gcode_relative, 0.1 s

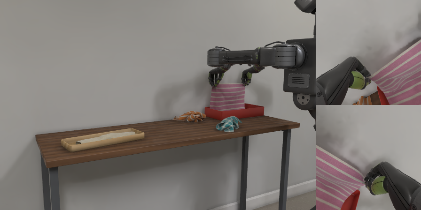R 658 -166 200, 25 0 -97, 97 -1 25, 0, tips 15 46 121, 21 56 125, 5 52 123, -13 52 122, -28 53 109. L 656 88 209, 25 0 -97, -97 -2 -25, 0, tips 8 -41 124, 18 -46 124, 5 -53 128, -13 -47 122, -28 -49 110. Base. Camera -851 1285 376, 88 -45 -16, -46 -89 0

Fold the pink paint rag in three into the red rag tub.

T1 G91 G1 X1.4 Y0.0 Z-1.4 A-0.1 B-0.2 C0.0 S0.0
T2 G91 G1 X1.1 Y0.0 Z-0.9 A0.1 B-0.3 C0.0 S0.0
